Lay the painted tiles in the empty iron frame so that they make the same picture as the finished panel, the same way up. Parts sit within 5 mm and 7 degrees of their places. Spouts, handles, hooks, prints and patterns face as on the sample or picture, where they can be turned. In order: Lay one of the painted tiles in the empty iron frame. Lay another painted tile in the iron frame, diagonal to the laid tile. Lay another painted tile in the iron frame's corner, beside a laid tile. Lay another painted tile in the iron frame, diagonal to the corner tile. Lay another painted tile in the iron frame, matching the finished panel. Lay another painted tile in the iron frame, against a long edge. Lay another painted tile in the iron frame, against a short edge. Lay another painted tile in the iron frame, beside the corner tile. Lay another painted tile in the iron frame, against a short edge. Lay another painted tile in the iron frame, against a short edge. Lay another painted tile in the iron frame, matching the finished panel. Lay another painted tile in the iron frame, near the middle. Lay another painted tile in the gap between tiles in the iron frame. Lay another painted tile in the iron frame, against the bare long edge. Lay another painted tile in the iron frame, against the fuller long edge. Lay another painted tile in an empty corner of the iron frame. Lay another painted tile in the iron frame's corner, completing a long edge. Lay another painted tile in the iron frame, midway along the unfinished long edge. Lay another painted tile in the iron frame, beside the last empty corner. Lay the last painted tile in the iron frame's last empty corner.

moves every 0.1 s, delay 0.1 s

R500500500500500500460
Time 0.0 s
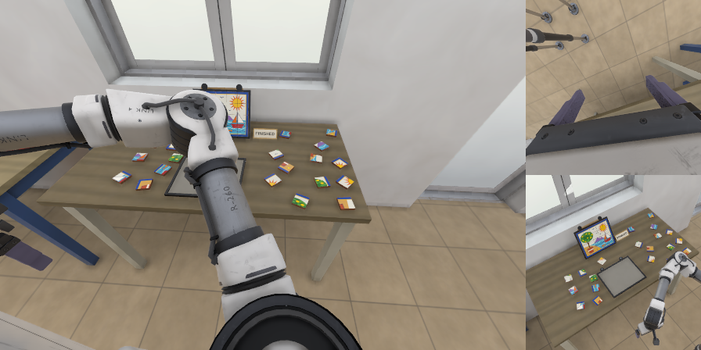C545 R389588290500600500403501526110e470544327

R503501502500501500460
R509504505500501500460
R519508511500503500500
R531512518500504500466
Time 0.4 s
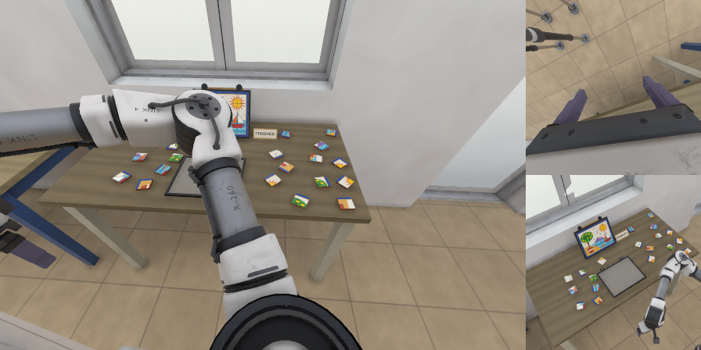C545 R393590293500600500404500528086e474544329

R540516523500506500500
R544518525500507500500
R545518526500507500500
R546518526500506500500
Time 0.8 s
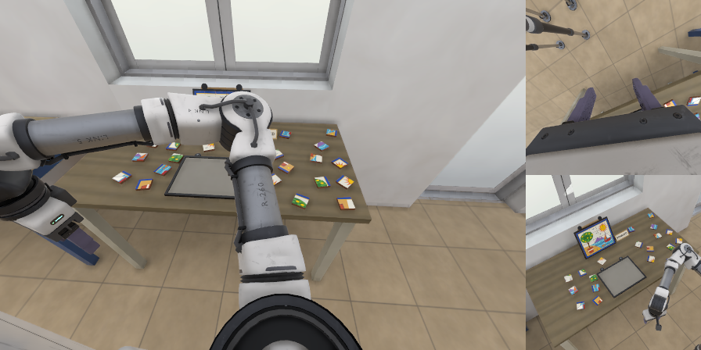C545 R408596301500600500406500535066e488547334

R546518526500506499500
R546518526500507499500
R546519526500507499500
R546519526500507500500
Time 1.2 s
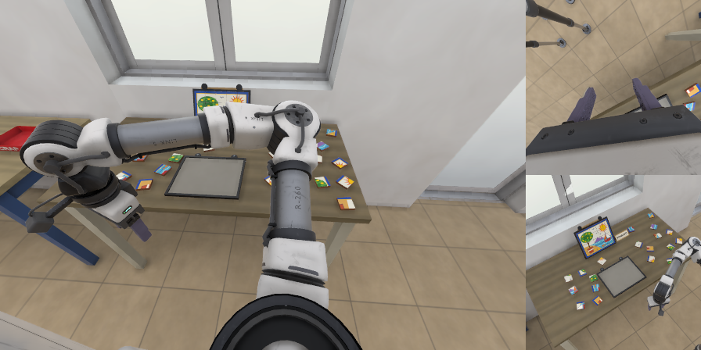C545 R429604313500600500411500545066e516554336

R546518526500507500500
R546518526500507500500
R546518526500506499500
R546518526500506499500
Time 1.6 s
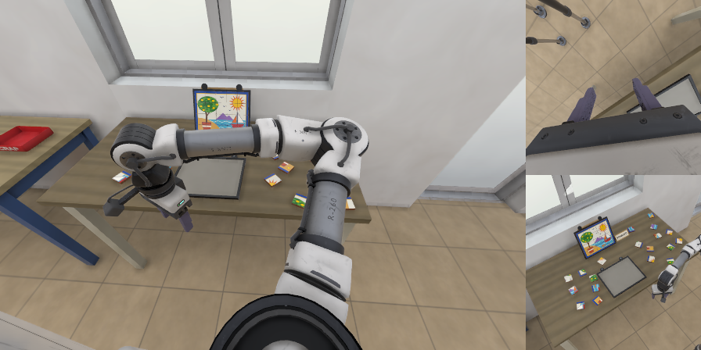C545 R446611323499600500415500553066e533559332

R546518526500507499500
R545518526500507500500
R545518526500507500500
R546518526501507500500
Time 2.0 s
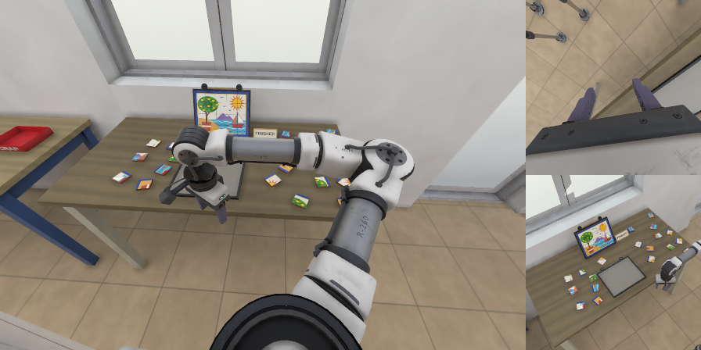C545 R467620335500600499421500562066e556566321

R546518526501507499500
R546518526500506499500
R546518526500506500500
R546518526500507500500
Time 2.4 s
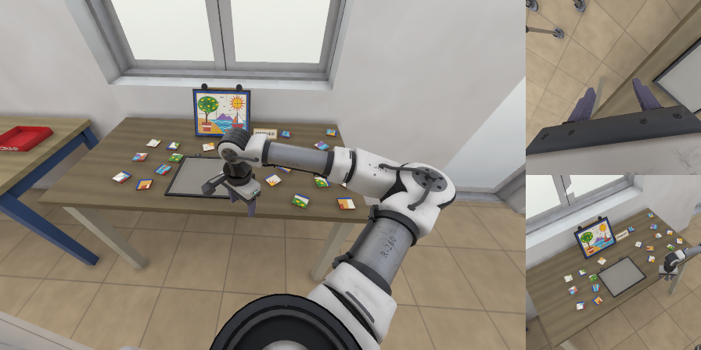C545 R484626344500600500426500568066e566570312

R546518526500507500500
R546518526501507499500
R545518526501507499500e514513482
R545518526500507500500
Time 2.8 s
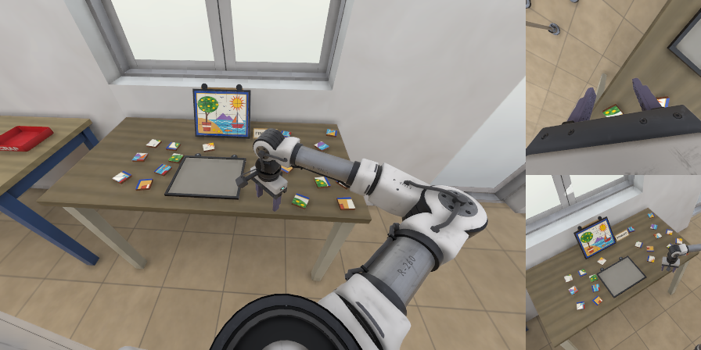C545 R503634355500600500434500575066e575574302

R546518526500507500500
R546518526500506500500
R542516523501506499500
R535514519501505499500
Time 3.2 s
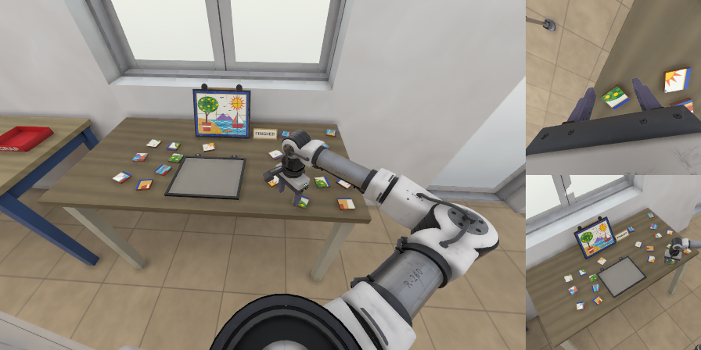C545 R522642366499600499441500581066e579579296

R525510514500504500500
R516506510
R508503505
hold
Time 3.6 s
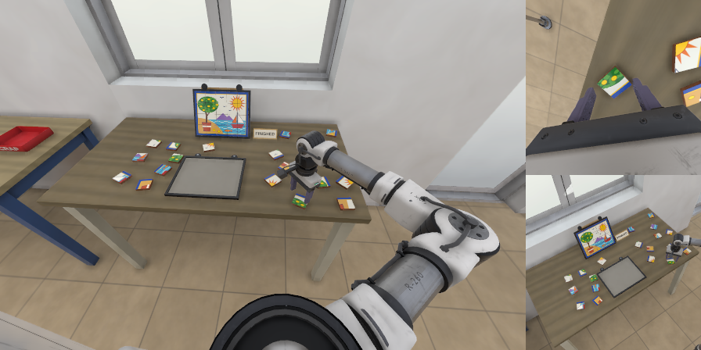C545 R532646371499600499445500584066e580581295

hold
hold
hold
R500501500500504500500
R500501501500508500500
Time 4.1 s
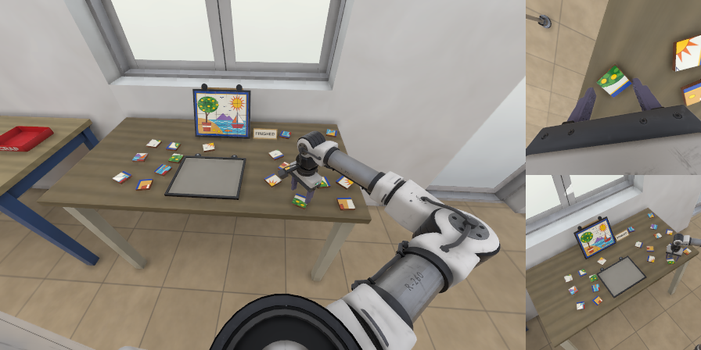C545 R532646371500600500446500584066e580581295

R501502501500516500500
R501503501500522500500
R501505501500526500500
R501505501500528499500
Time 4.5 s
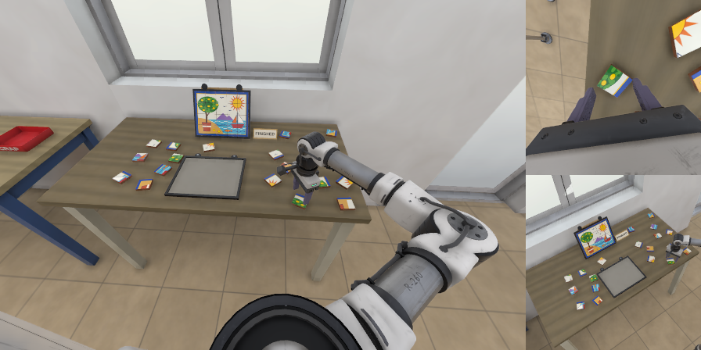C545 R532647372500600500468500595066e580582295

R502505501500529499500
R502504501500529500500e500508499
R502504501501529500500
R502504501500528500500
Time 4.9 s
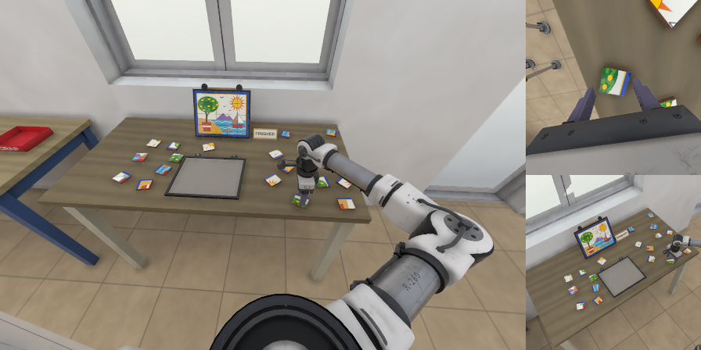C545 R533648372500600500509500600066e579583295

R501504501500525500500
R501503501500520500500
R501502500500513500500
R501501500500508500500
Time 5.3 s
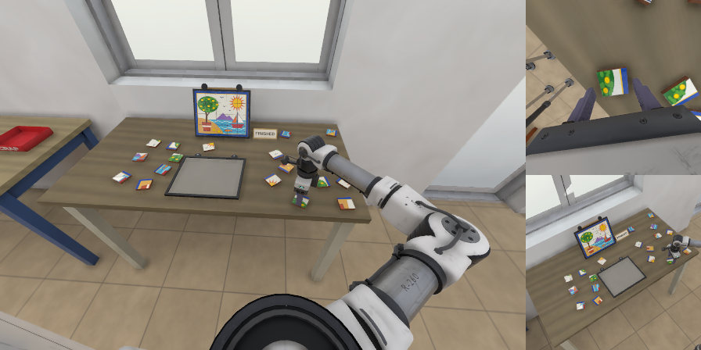C545 R534650372501600500541500591066e579585295

R500501500500504500500
hold
hold
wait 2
R500504500
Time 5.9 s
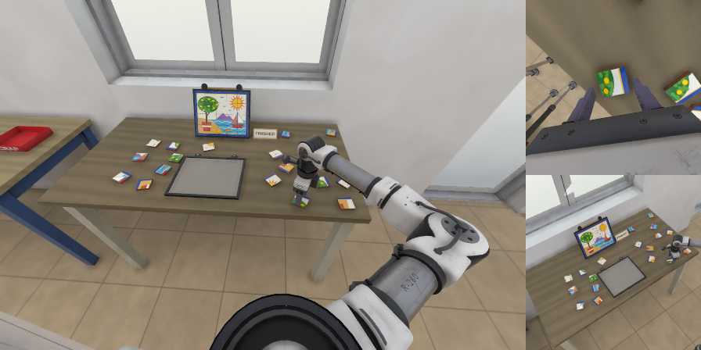C545 R534650372500600500545500589066e579585295

R500508500
R500511500
R500511500
R500508500
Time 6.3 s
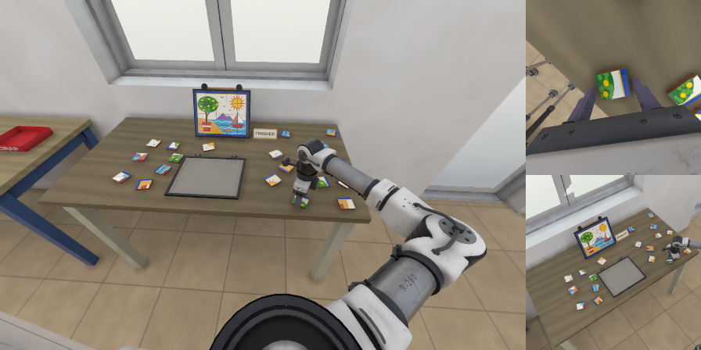C545 R534653372500600500545500589066e579587295

R500505500
hold
R500501500
R500500500500500500479
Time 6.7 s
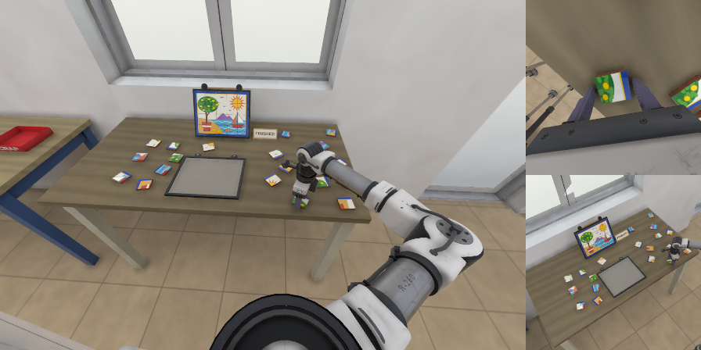C545 R534655372500600500545500589066e579588295

hold
hold
hold
hold
hold
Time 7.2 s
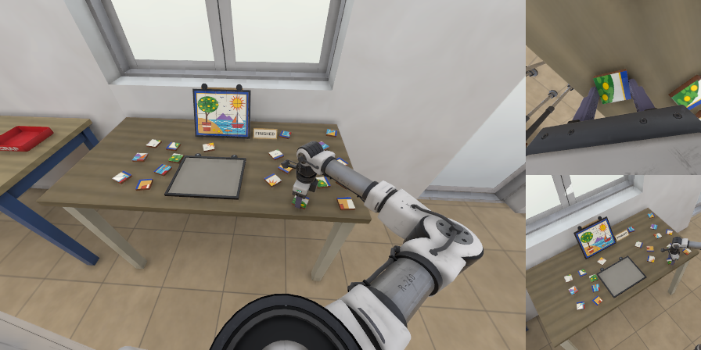C545 R534655372500600500545500589054e579588295

R500499500
R500494500
R500487500
R500480500
R500477500
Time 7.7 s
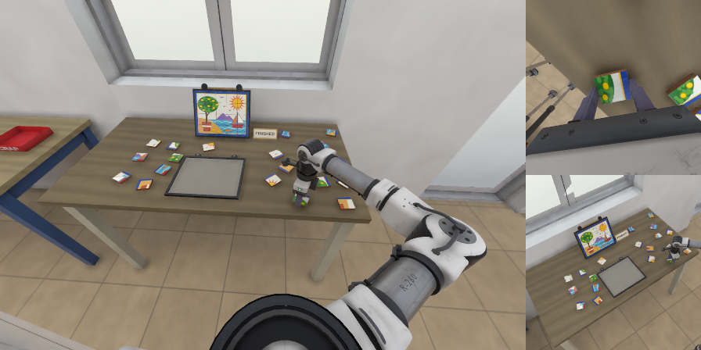C545 R534651372500600500545500589054e579585295

R500479500
R500485500
R500492500
hold
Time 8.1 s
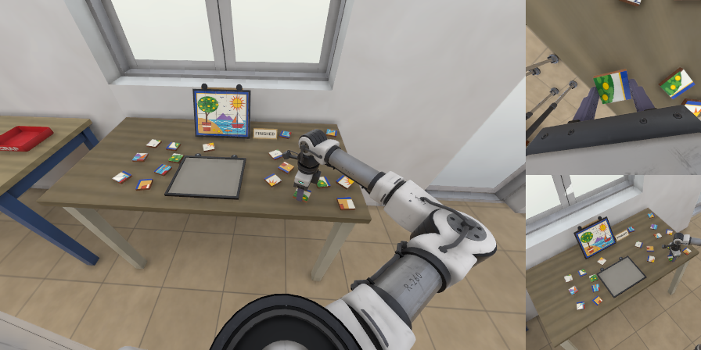C545 R534644372500600500545500589054e579582295

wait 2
B501501500
B503505502
B507510504
B510516506
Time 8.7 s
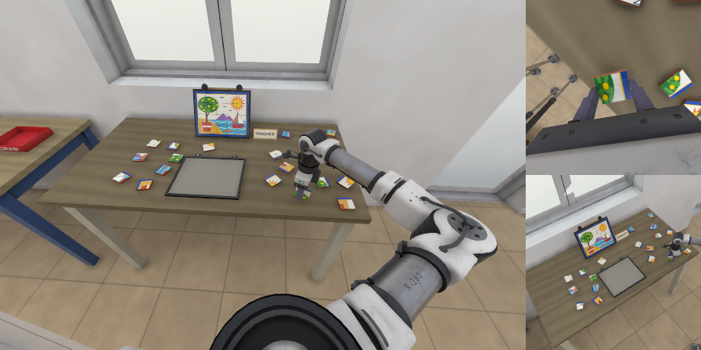C544 R534644373500600500545500589054e578582296

B514521508
B517526510
B520530511
B522535512
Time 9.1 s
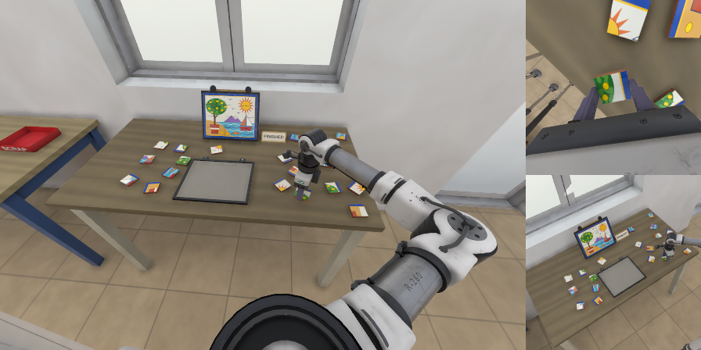C545 R534644373500600500545500589054e579582295

B525538514
B527541515
B528542516
B528544516
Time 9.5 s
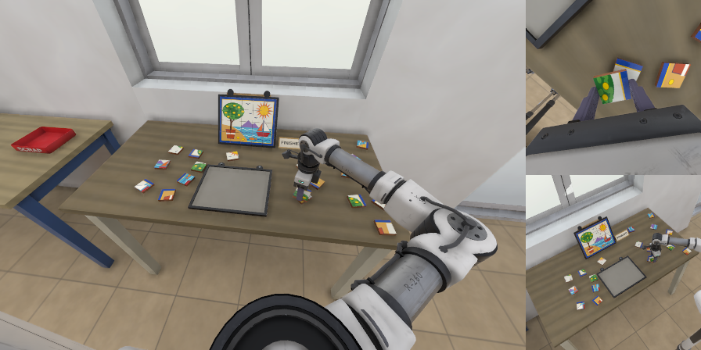C545 R534644373500600500545500589054e579582295

B529545516
B529545516
B529544517
B527543516
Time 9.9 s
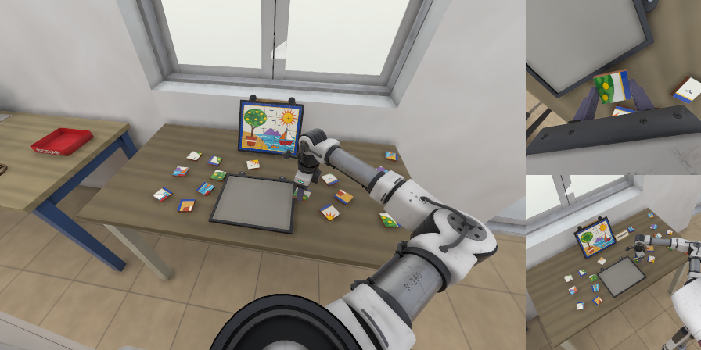C545 R534644372501600499545500589054e580582295

B526541515
B525538514
B523535513
B520531512
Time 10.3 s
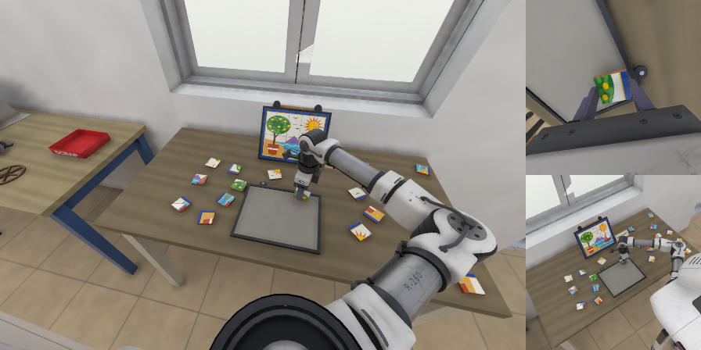C545 R534644372501600499545500589054e580582295

B517527510
B514522508
B511517506
B508511504
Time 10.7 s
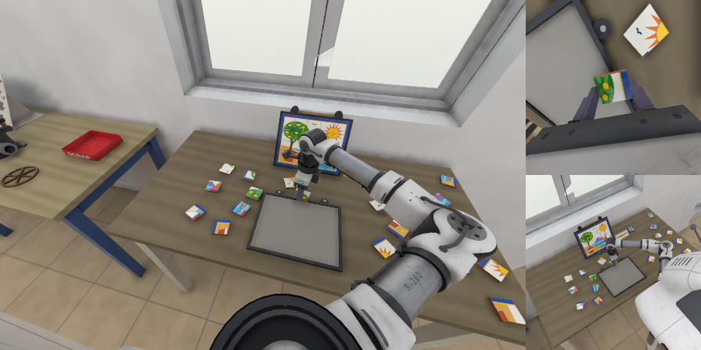C545 R534644372501600499545500589054e580582295

B504506502
hold
hold
hold
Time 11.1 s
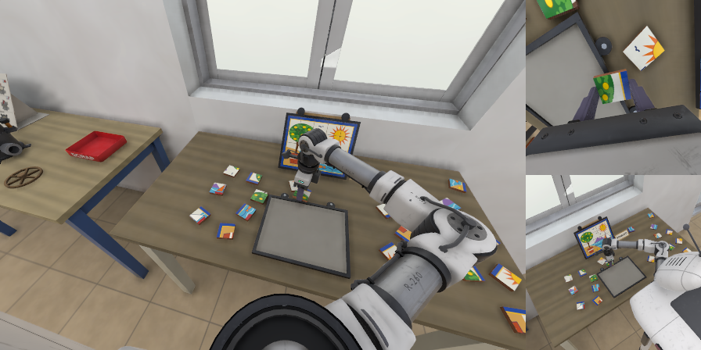C545 R534644372501600499545500589054e579582295

hold
hold
R497501498500498500500
R493503495500496500500
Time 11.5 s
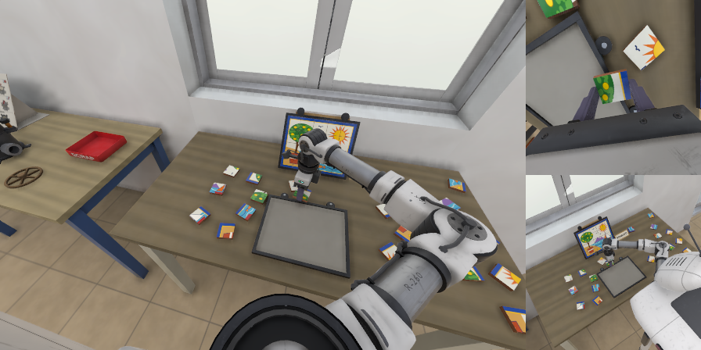C545 R534644372500600500545500589054e580582295

R487507491500492500500
R482510487500489500500
R481510487500489500500
R484508489500490501500
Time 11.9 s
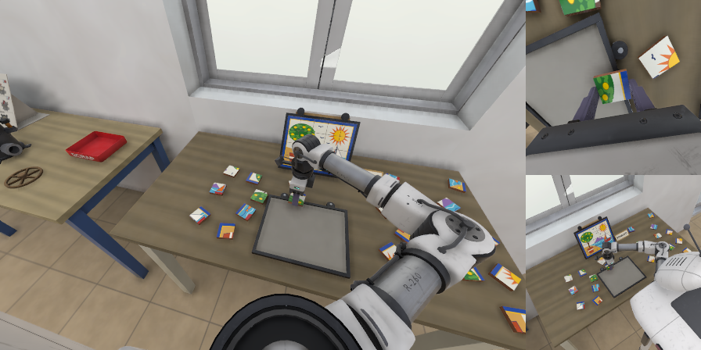C545 R528647368501600500534500594054e580583295

R489506492500493501500
R493504495500496500500
hold
hold
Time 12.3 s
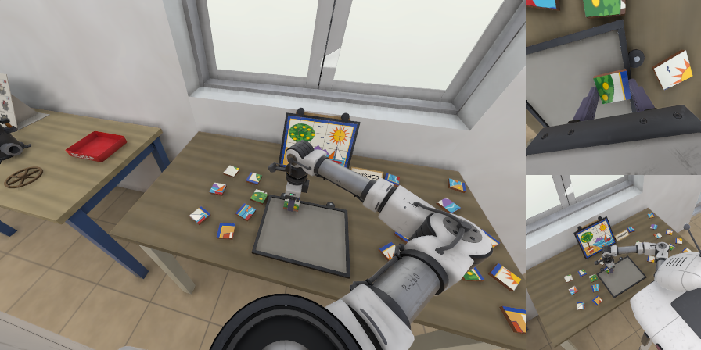C545 R523650365500600500525500597054e579584295

R500499500
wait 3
R501501499
R501502498
R501503498
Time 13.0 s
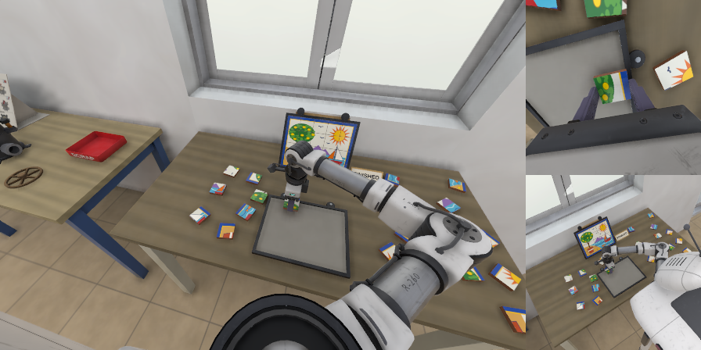C545 R524650365500600500525500597054e579584295

R500504499
R500504499
R500503499
R500504499
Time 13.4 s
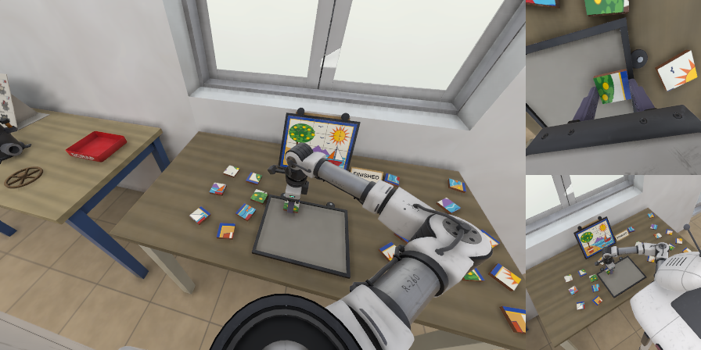C545 R524651365500600500525500597054e580585294

R500505500
R500504500
R500503501500500500512
hold
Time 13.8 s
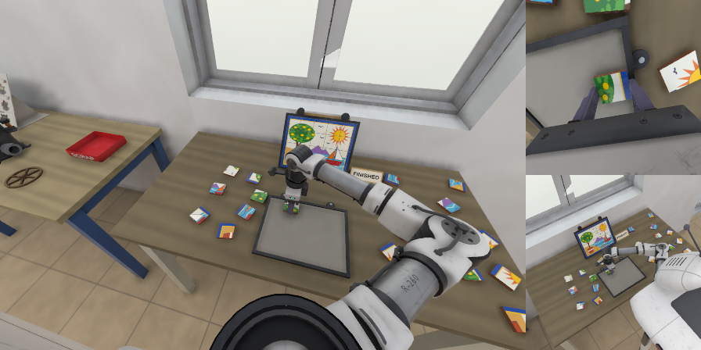C545 R524653364500600500525500597054e580586294

hold
hold
hold
hold
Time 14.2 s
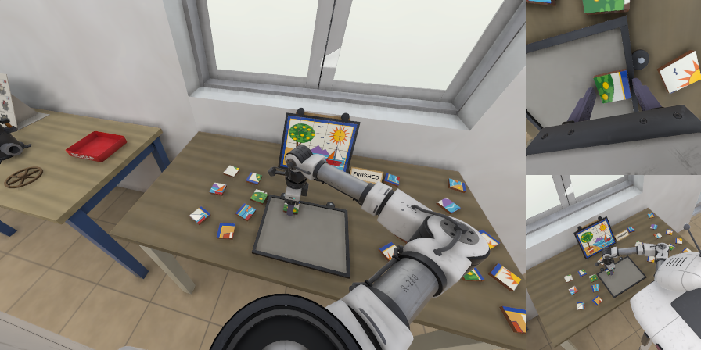C545 R524653365500600500525500597066e580586294

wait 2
R500494500
R499488500
R495484504
R488484510500501500500
R476487519500502500500
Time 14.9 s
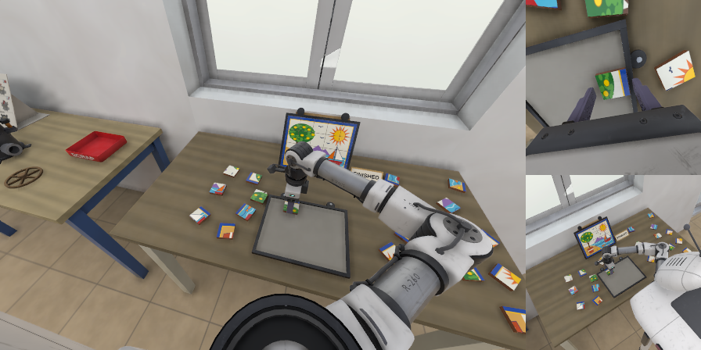C545 R523649365500600500526500597066e579584295

R465491527500503500500
R458496533500503500500
R455498536500504500500e463502542
R455500536500504500500e460505539
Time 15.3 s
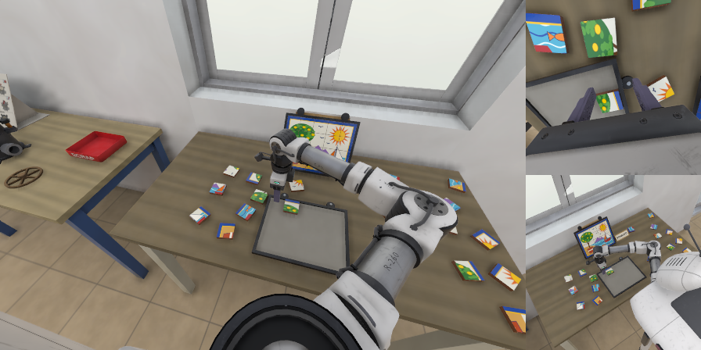C545 R510645376500600500529500596066e570582309

R455500536501503500500
R454501536501503500500
R454503536501504500500
R454504537501504501500
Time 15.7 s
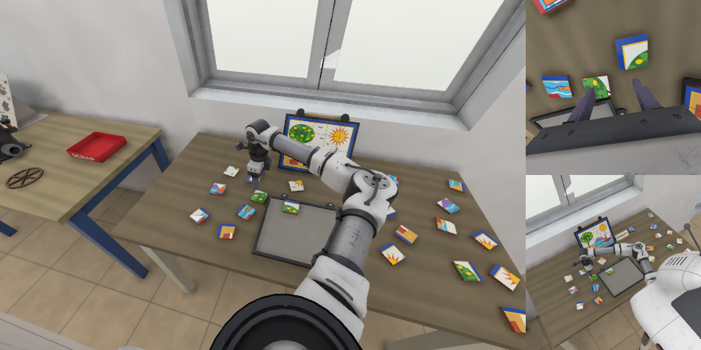C545 R491646391501600499534500594066e552584324

R455505536501503501500
R457507534501503500500
R460508532501503500500
R469508526501503500500
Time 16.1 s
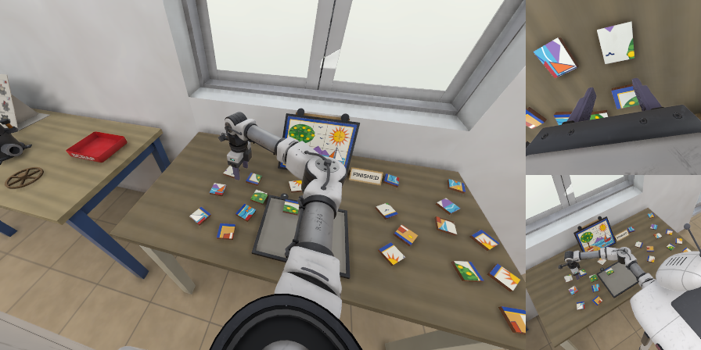C545 R470649407500600499539501592066e523585337

R478507519
R489505511
R495503505
hold
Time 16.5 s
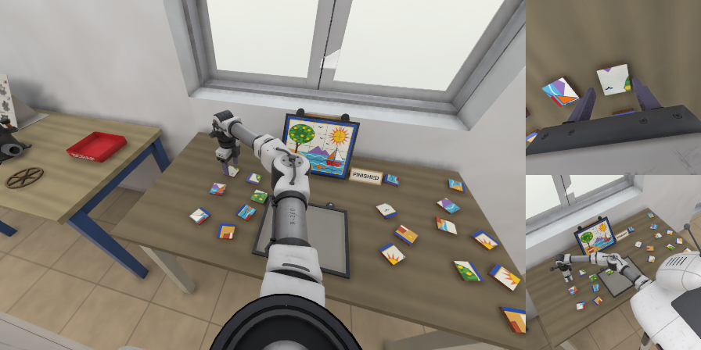C545 R462651413500600500541500591066e513585339

hold
hold
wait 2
R500504501
R500508502
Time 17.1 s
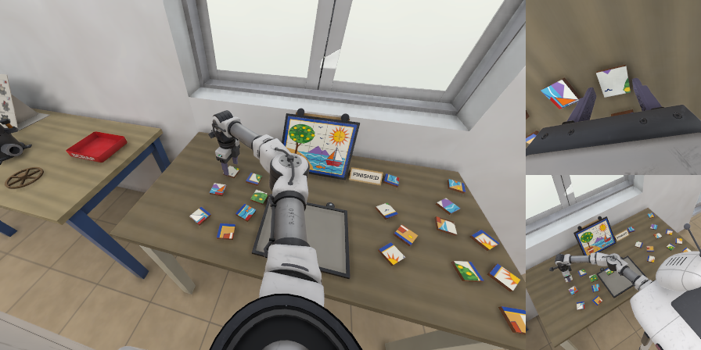C545 R462651414500600500541500591066e513585339

R500511502
R501510501
R500507500
R500504500
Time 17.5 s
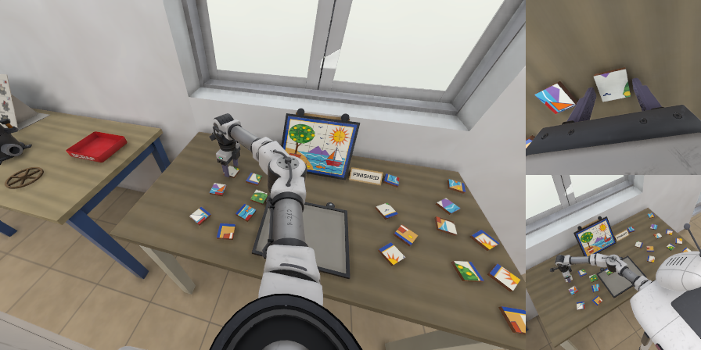C545 R462655414500600500541500591066e511587339

hold
hold
R500500500500500500479
hold
hold
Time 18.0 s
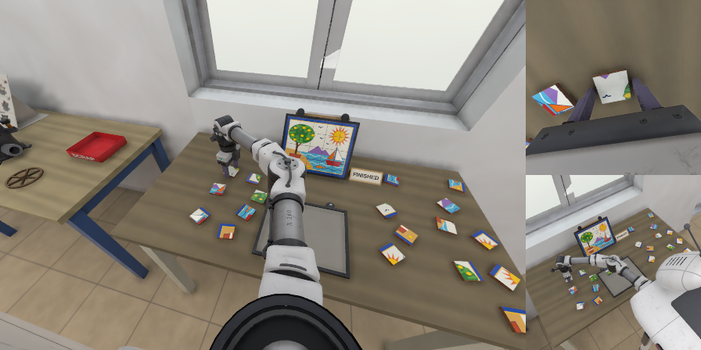C545 R462656414500600500541500591066e511588339

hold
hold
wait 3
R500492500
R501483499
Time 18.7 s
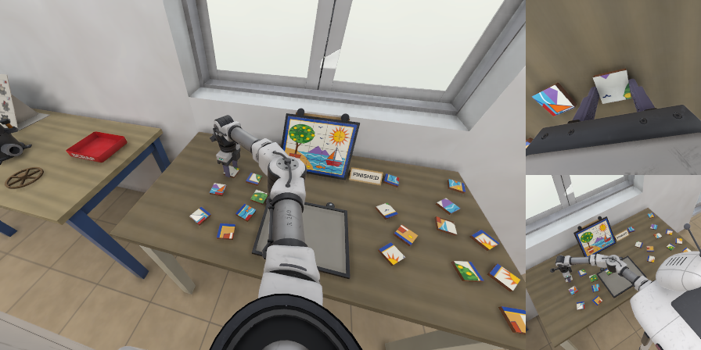C545 R462656414500600500541500591054e511588339

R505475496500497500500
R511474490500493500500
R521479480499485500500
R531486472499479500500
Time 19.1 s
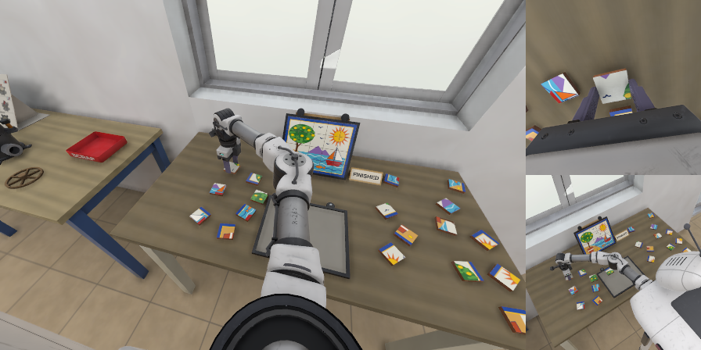C545 R465646411500600501535499594054e521582338

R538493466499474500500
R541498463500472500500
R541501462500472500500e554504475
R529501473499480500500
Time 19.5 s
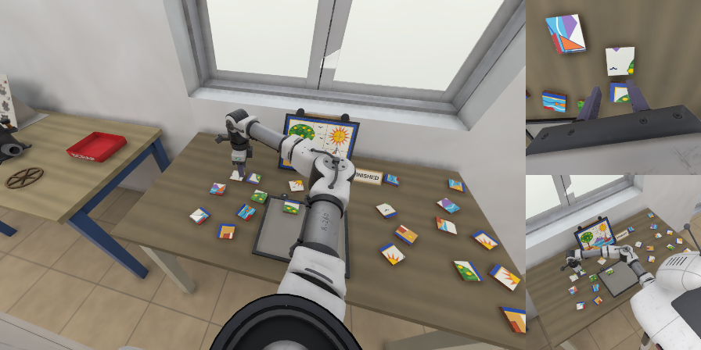C545 R481644397500600501498499600045e545582329

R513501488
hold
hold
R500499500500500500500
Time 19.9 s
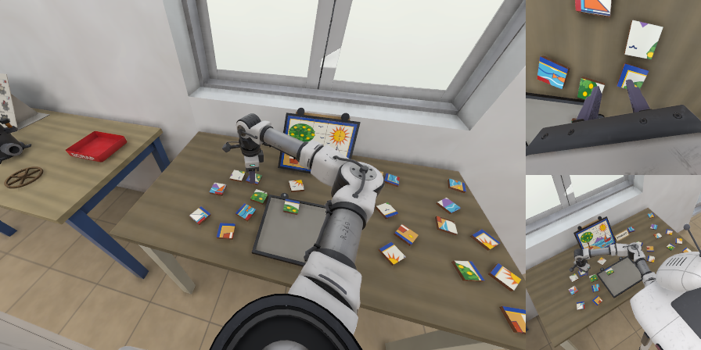C545 R486643392500600500486500599045e549582327

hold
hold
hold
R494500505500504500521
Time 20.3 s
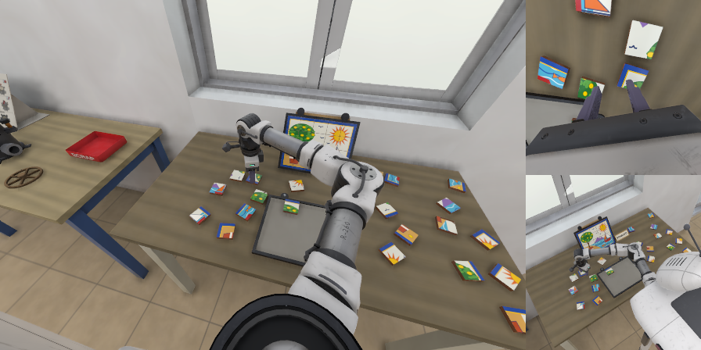C545 R486643392500600500485500599045e548582327

R487500512500509500500
R474503524500518500500
R465508532500525500500
R466513529500523500500
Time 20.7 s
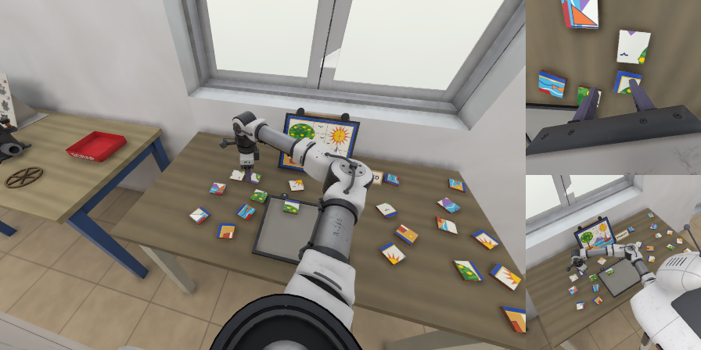C545 R479644399500600500504500600066e536582333

R475516522500517500500
R487515512500510500500
R494511505501505500500
R499505502
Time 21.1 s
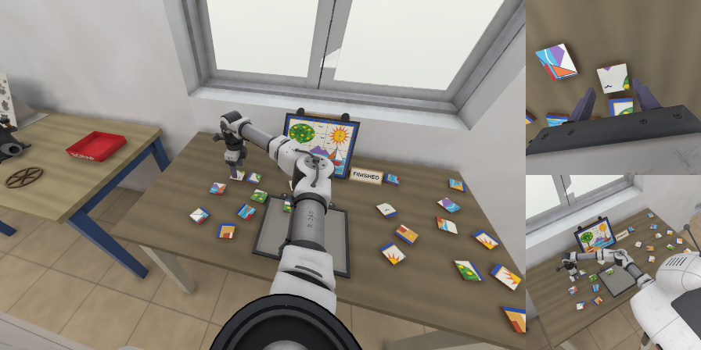C545 R470650407500600499525501597066e525585336

hold
R500500500
hold
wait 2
R500505500
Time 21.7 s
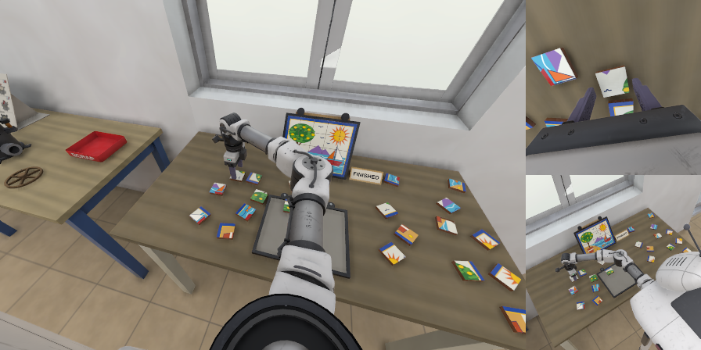C545 R470650407500600500526500597066e525585336

R500509500
R500511500
R500510500
R499507500
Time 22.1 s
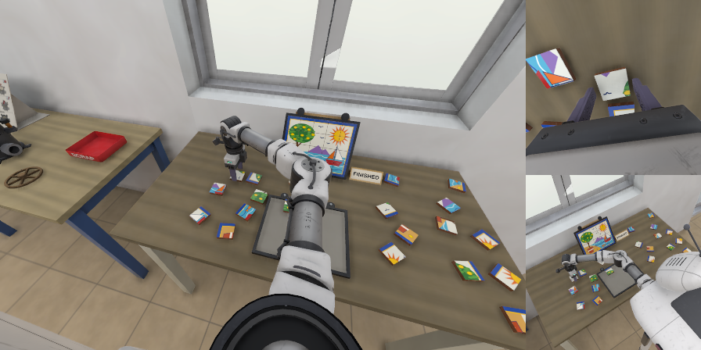C545 R470654407500600500526500597066e525587336

R500505500
hold
hold
R500500500499500500479
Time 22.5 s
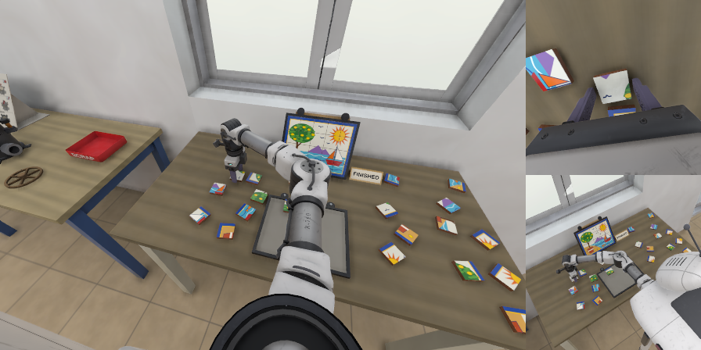C545 R470656407500600500526500597066e525587336

hold
hold
hold
hold
